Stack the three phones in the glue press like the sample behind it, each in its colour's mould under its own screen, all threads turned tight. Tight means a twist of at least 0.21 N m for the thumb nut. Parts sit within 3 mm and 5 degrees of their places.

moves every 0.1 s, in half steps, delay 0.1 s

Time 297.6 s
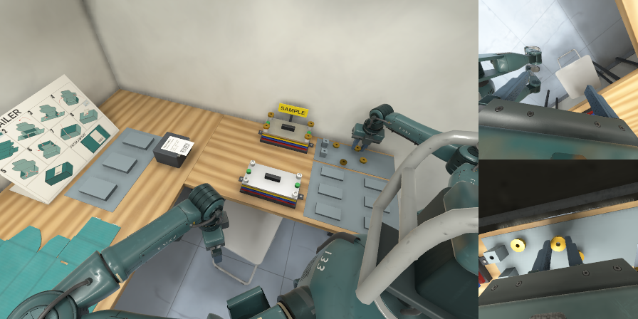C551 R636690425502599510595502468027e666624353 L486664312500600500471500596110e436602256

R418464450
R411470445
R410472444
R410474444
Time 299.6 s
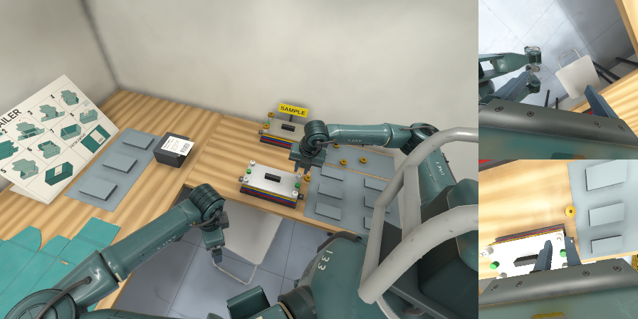C551 R562673380503600509595500468024e634618369 L487664312500600500471500596110e435601256

hold
R505502503500500500514
R519508512495500502500
R533520519492500503500
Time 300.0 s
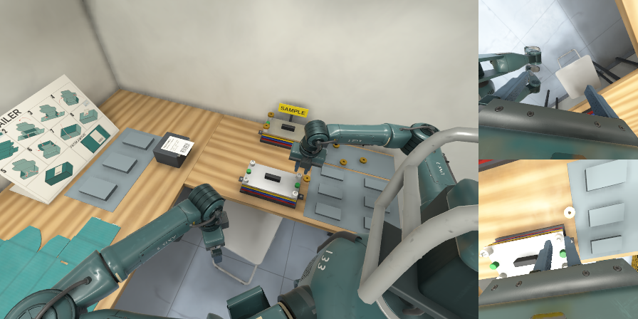C551 R563673380503600509595500468024e635618369 L486664312500600500471500596110e435601256

R541538526492500503500
R541556526494500503500
R537566524494500503500
R533566519494500503500
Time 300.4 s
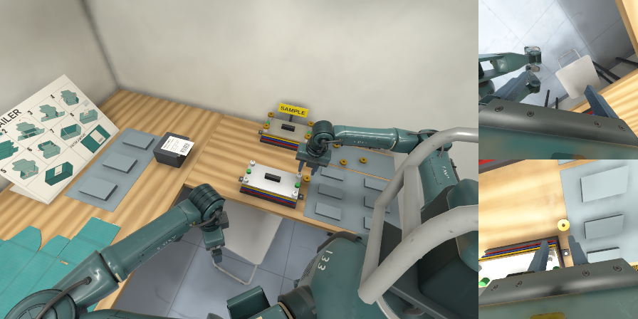C551 R571682385500600503595501467038e642622367 L486664312500600500471500596110e435601256

R524552515495498502500
R515536510497500501500
R507516504499500502500
hold
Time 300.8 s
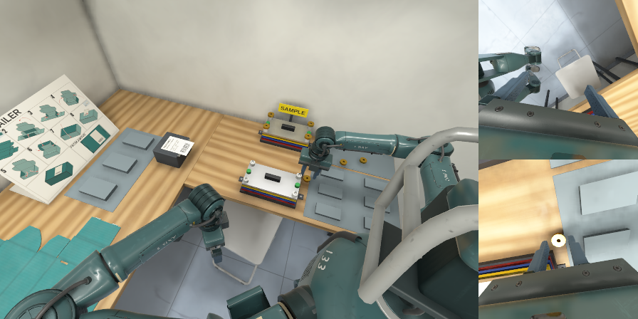C551 R576692388499600500595501468038e646627365 L486664312500600500471500596110e435601256

R500498500500500500500
hold
hold
hold
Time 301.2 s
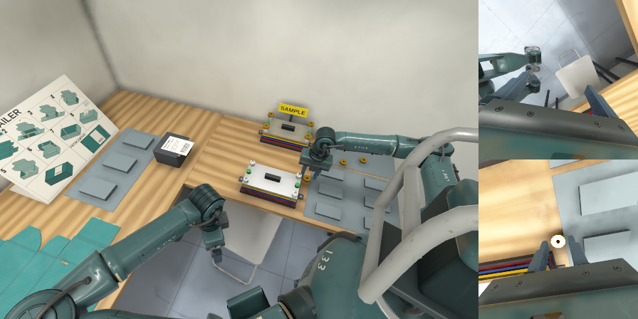C551 R576692388498600499595501468038e646627365 L486664312500600500471500596110e435601256

hold
R500502500
R498506499
R497510496
R497512496
R497512496
R498512499
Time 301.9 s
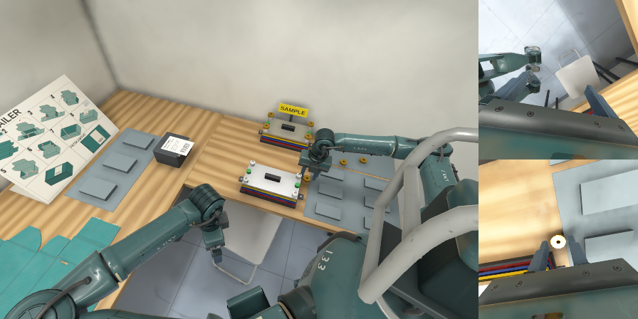C551 R576694387499600499595501468038e646628365 L486664312500600500471500596110e435601256

R498512499
R500512500
R500510500
R500506500
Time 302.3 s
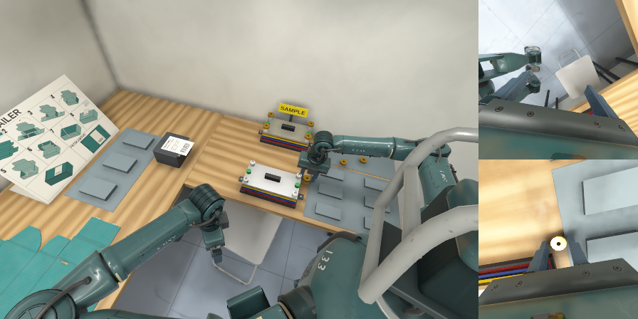C551 R575696387499600499595501468038e645629365 L486664312500600500471500596110e435601256

hold
hold
R500500500500500500486
hold
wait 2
